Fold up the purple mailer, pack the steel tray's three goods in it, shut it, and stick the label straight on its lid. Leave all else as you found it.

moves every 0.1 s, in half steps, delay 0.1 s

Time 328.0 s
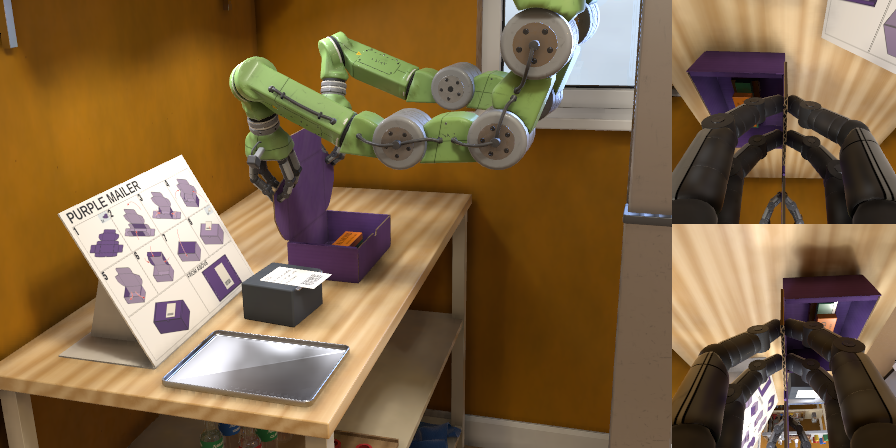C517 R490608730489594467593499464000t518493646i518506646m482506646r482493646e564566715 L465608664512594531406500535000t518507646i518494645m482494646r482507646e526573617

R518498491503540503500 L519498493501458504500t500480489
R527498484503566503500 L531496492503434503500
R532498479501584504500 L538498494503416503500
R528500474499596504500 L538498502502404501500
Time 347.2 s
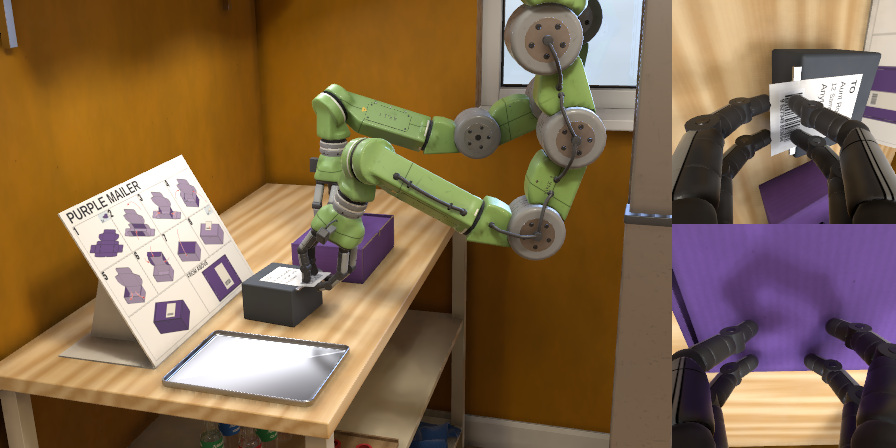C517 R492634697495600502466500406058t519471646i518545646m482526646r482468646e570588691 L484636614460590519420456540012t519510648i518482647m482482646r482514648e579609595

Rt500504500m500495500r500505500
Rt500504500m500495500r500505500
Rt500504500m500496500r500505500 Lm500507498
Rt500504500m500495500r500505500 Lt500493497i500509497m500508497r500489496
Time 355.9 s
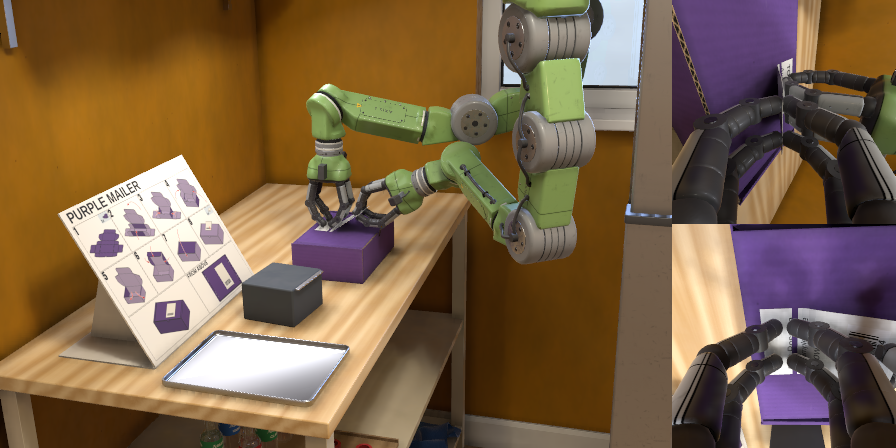C517 R490634696497600501594503466003t519492646i518510646m482510646r482491646e568580691 L508628688421547538457412520000t519504645i518492644m482493643r482505644e581612592

Rt499497501 Lt500501500i500499500m500499500r500501500
Rt499496501 Lt500501500m500499500r500501500
Rr500499501 L500500500t500502500i500498500m500498500r500502500
Lt500503500i500497500m500498500r500502500
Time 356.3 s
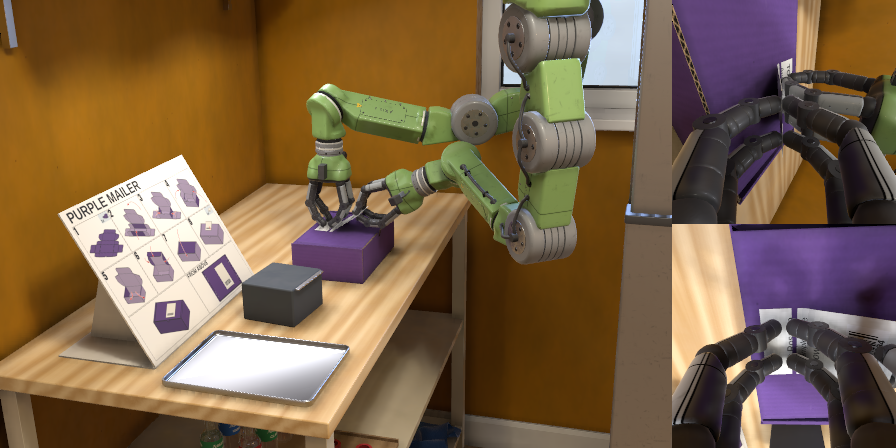C517 R490634696497600500594503466004t518490646i518510646m482510646r482490646e568580691 L508628688420547538457412520000t519505645i518490644m482491643r482507645e581612592

Rt500497502 Lt500508501i500493501m500494501r500507501
Rm500501501 Lt500509501i500490501m500492502r500508501
Rr500498501 Lt500508501i500489502m500492502r500507501
Li500490502r500505501
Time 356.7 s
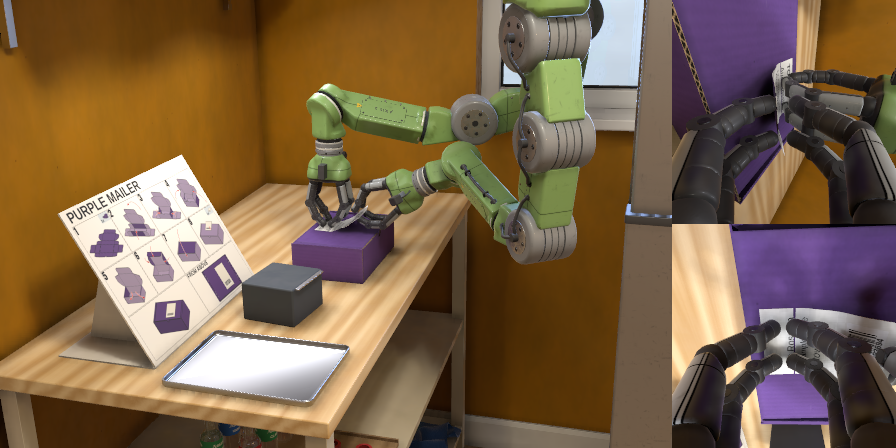C517 R490634696497600501594503466004t518490646i518510646m482510647r482490646e568580691 L508628688420547538457412520016t519514646i518482645m482485645r482513646e581612592

Li500492502
L498500501498500494500m500498501
Rt501497501 L496500501497500488500
L496500501493500483500t500501500i500499500
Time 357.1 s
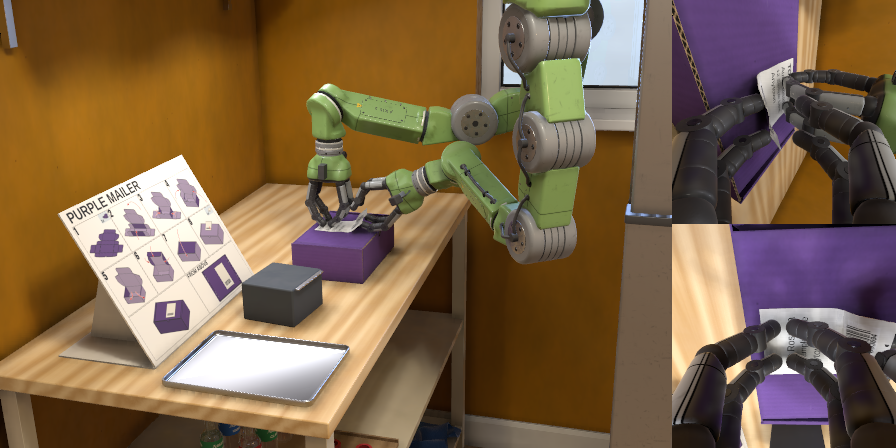C517 R490634696497600501594503466004t518490646i518510647m482509647r482490646e568580691 L508628688421549538456413520026t519517646i518475647m482480646r482517646e581612593

Rt501497502m500502501 L498500501492500479500
L500498500492500477500i500501500
Ri500500501 L502498499492500477500
L504498499492500479500i500501500
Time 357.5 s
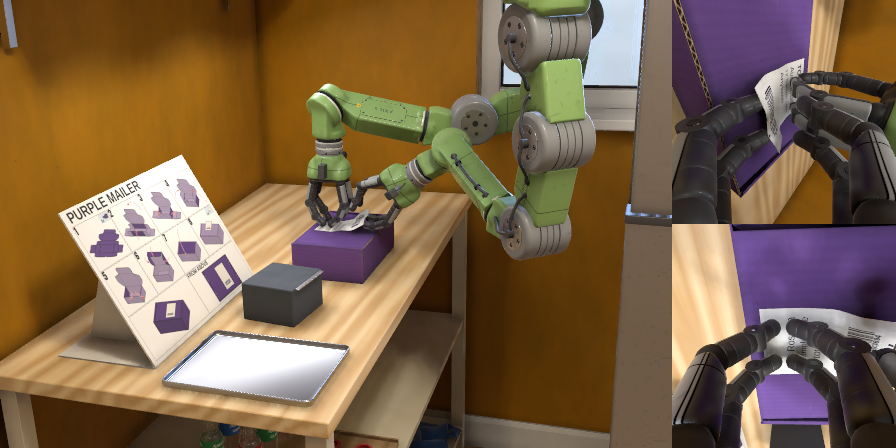C517 R490634696497600501594503466004t518490647i518510647m482510647r482490647e568580691 L508628688430562535443422525027t519518646i518475647m482479647r482517646e579611599

L507496496491500482500i500502499m500501500
L509496495493498483500i500501499m500503500
L513498494494498485500i500500499
Ri500499501 L512498497495500489500i500501500
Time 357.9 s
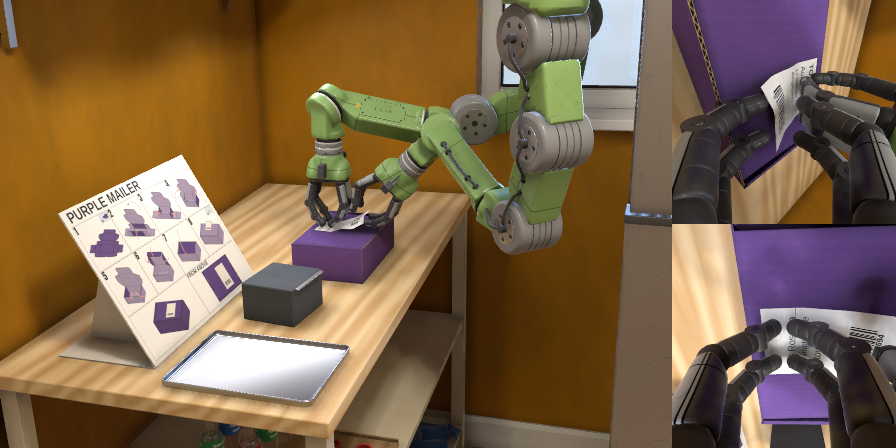C517 R490634696497600501594503466004t518491647i518510647m482510647r482490647e568580691 L509628688438572532434430528024t519518646i518478647m482480647r482517646e577610602

L508498498495500491500i500503500
Rr500499501 L510498497498500492500i500504500
L511498495498500494500i500504500
L515498494
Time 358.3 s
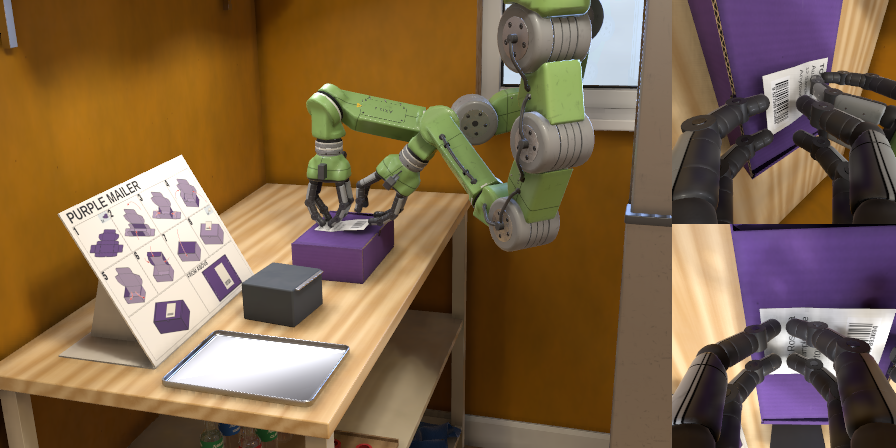C517 R490634696497600501594503466004t518490647i518510647m482510647r482490647e568580691 L512627687443577530429436530022t519518646i518480647m482482647r482517646e576609603

L517496493
L512496497
Rt500496501
hold
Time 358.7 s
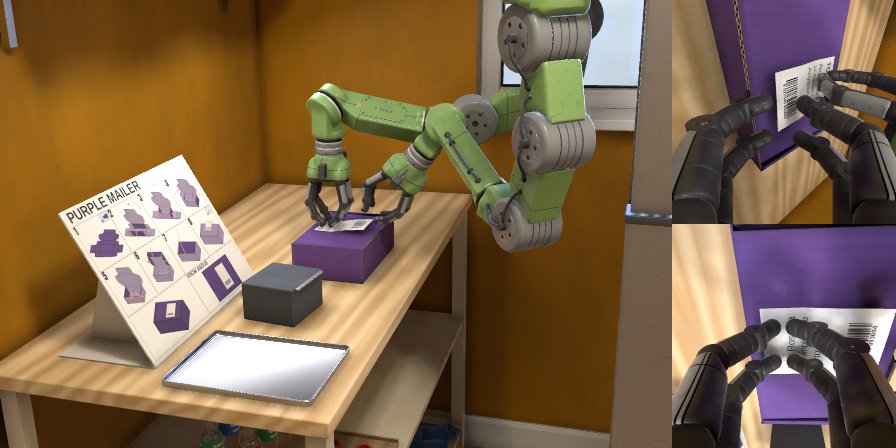C517 R490634696497600501594503466004t518490647i518510647m482510647r482490647e568580691 L515626685444577530428437530019t519518646i518482647m482482647r482517646e577609602

hold
Ri500501500
hold
L498502501
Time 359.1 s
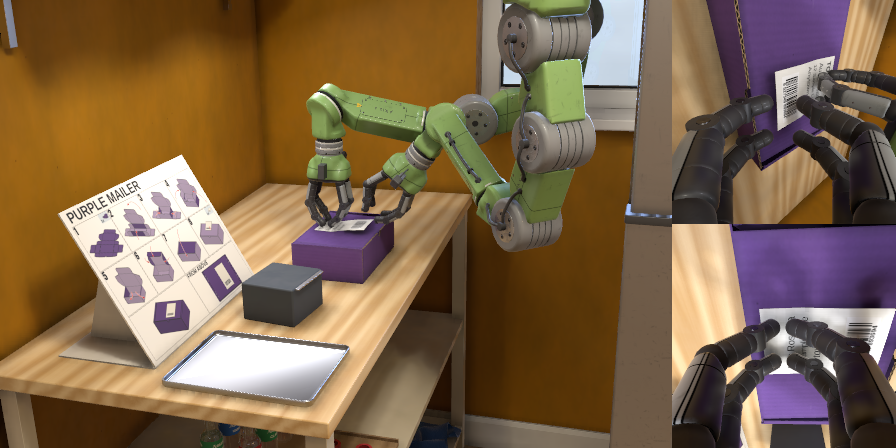C517 R490634696497600501594503466004t518490647i518510647m482510647r482490647e568580691 L515627685444578530428437530019t519518646i518482647m482482647r482517646e577609602

hold
hold
Rr500499501
hold
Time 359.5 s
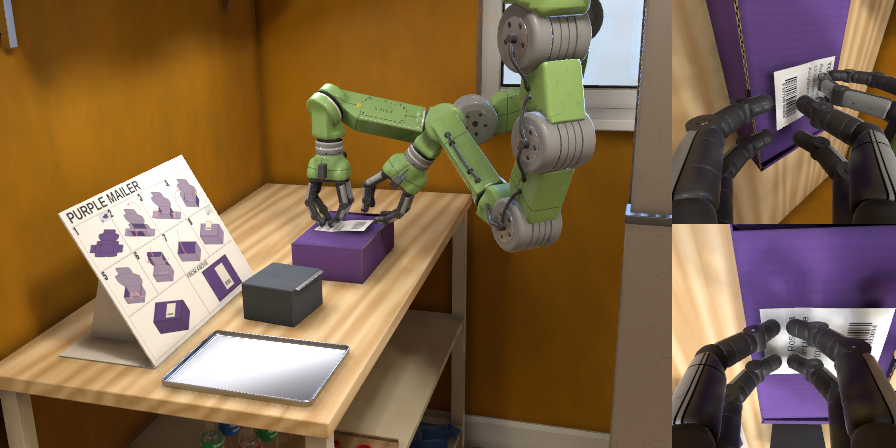C517 R490634696497600500594503466004t518490647i518510646m482510647r482490647e568580691 L515627685444578530428437530019t519518646i518482647m482482647r482517646e577609602

R506520500t500497501 L502498499
R506516500 L514486484498500499500
R506508500 L523476463
R506498500 L499476442497498497500
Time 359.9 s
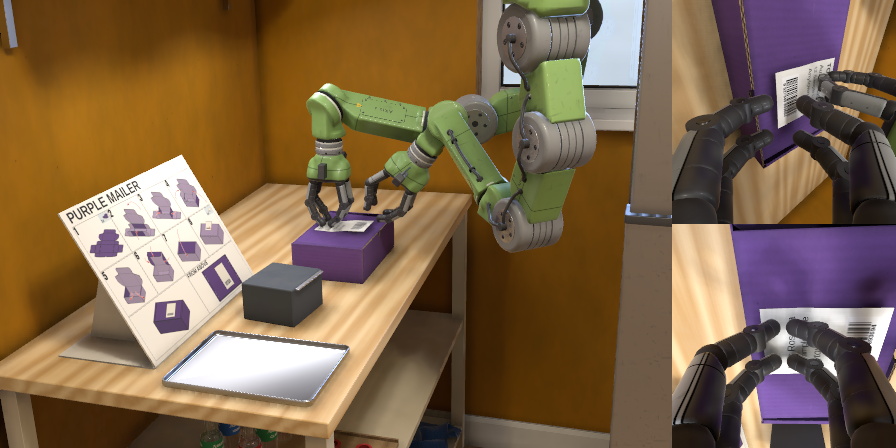C517 R490634696497600500594503466004t518490646i518510646m482510647r482490647e568580691 L517625683445578529428438530019t519518646i518482647m482482647r482517646e577609601

R506488498 L468480428496496493500
R512482497t500500501 L452484422493494491500
R519484493t500502499m500499499r500501499 L449484421494496493500
R534494489t500503499 L451484420494496493500
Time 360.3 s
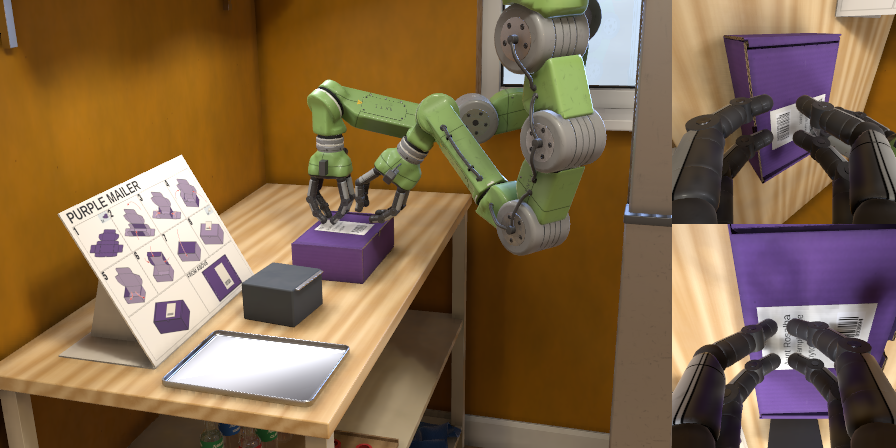C517 R492632696498600500594502466007t518488648i518510647m482511647r482489647e570580690 L509620666449582525424443530019t519518646i518482647m482482647r482517646e580608596

R543502484 L451484420492496494500
R536512486 L450484423492494494500
R519520493 L448486423494494493500
R506522498499500498500 L447486421494496493500
